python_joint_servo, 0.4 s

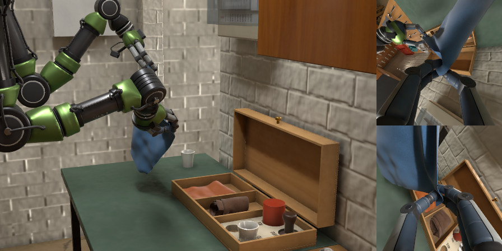R joints -4 -4 111 40 -94 1, 540 -44 259, 70 57 -43, 67 -34 65, 0, tips 0 -6 145, 12 1 147, -12 1 147. L joints -2 10 132 -1 -103 -107, 536 124 409, 32 -61 -72, 59 73 -36, 0, tips 0 2 145, 12 -1 147, -12 -2 146. Torso joints 772. Base. Camera 93 -1365 586, 35 91 -23, 93 -36 0
right.servo_j([-0.073, -0.070, 1.939, 0.707, -1.643, 0.018])
right.gripper.move(0.000)
right.move_thumb(0.000, -0.006, 0.145)
right.move_index(0.012, 0.001, 0.147)
right.move_middle(-0.012, 0.001, 0.147)
left.servo_j([-0.033, 0.168, 2.310, -0.018, -1.805, -1.862])
left.gripper.move(0.000)
left.move_thumb(0.000, 0.002, 0.145)
left.move_index(0.012, -0.001, 0.147)
left.move_middle(-0.012, -0.002, 0.146)
torso.move(0.772)
base.move(0.000, 0.000, 0.000)

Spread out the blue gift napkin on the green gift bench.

right.servo_j([-0.162, -0.097, 2.041, 0.531, -1.618, 0.079])
right.move_thumb(0.000, 0.019, 0.131)
right.move_index(0.012, -0.018, 0.135)
right.move_middle(-0.012, -0.019, 0.136)
left.servo_j([-0.073, 0.085, 2.365, -0.191, -1.625, -2.067])
left.move_thumb(0.000, -0.020, 0.131)
left.move_index(0.012, 0.017, 0.136)
left.move_middle(-0.012, 0.015, 0.137)
